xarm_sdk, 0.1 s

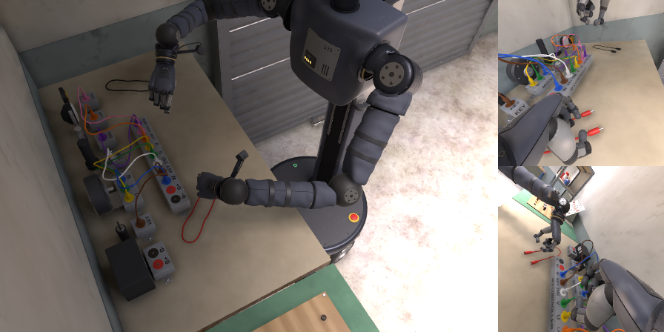R 507 -250 191, 29 12 -95, 60 75 28, 11, tips 17 28 106, 18 65 108, 6 44 74, -10 40 66, -21 39 60. L 512 -9 51, -38 -21 -90, -47 88 0, 12, tips 17 -28 106, 18 -66 108, 7 -44 74, -10 -41 66, -21 -39 60. Base. Camera 917 617 1214, -37 -43 -82, -76 65 0
right.set_servo_cartesian([506.9, -250.2, 191.0, 163.7, 8.2, 139.0])
right.set_gripper_position(101)
right.move_thumb(17.2, 28.1, 106.4)
right.move_index(17.8, 65.5, 108.1)
right.move_middle(5.8, 43.6, 74.0)
right.move_ring(-9.5, 40.0, 66.0)
right.move_little(-21.0, 38.7, 59.7)
left.set_servo_cartesian([512.2, -9.4, 51.5, 180.0, -25.8, -151.8])
left.set_gripper_position(102)
left.move_thumb(17.5, -28.3, 106.2)
left.move_index(17.9, -66.0, 107.5)
left.move_middle(6.7, -43.6, 73.7)
left.move_ring(-9.7, -40.5, 66.1)
left.move_little(-21.4, -39.3, 59.9)
base.move(0.0, 0.0, 0.0)

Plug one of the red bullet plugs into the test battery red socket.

right.set_servo_cartesian([506.8, -250.5, 191.1, 163.7, 8.2, 139.1])
right.set_gripper_position(103)
right.move_thumb(16.9, 28.3, 107.0)
right.move_index(17.3, 65.5, 108.0)
right.move_middle(5.7, 43.6, 74.2)
right.move_ring(-9.6, 39.9, 66.0)
right.move_little(-20.8, 38.6, 59.8)
left.set_servo_cartesian([508.8, -10.5, 44.4, 180.2, -26.3, -152.4])
left.set_gripper_position(104)
left.move_thumb(17.4, -27.9, 106.2)
left.move_middle(6.6, -43.4, 73.2)
left.move_ring(-9.8, -40.6, 66.1)
left.move_little(-21.2, -39.3, 60.0)
